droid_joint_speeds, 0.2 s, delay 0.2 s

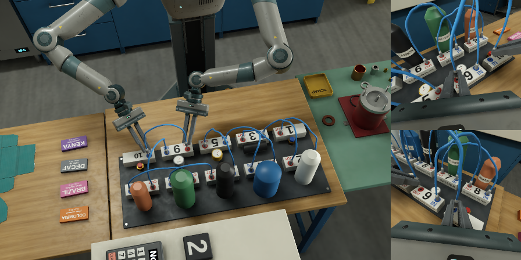R joints 55 67 -87 115 18 -29 60, 631 -314 901, 70 33 -63, 42 -91 0, 12. L joints 67 9 -101 103 12 -71 85, 630 -140 903, 70 -32 -63, -42 -91 0, 12. Torso joints 793. Base. Camera 1494 -179 2326, -54 5 -84, 17 98 -5

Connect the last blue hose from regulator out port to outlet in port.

[-0.09, -0.03, 0.03, -0.04, -0.10, 0.02, 0.05, 1.00, -0.07, 0.01, -0.03, -0.03, -0.12, 0.04, 0.03, 1.00, 0.000, 0.000, 0.000, 0.00]
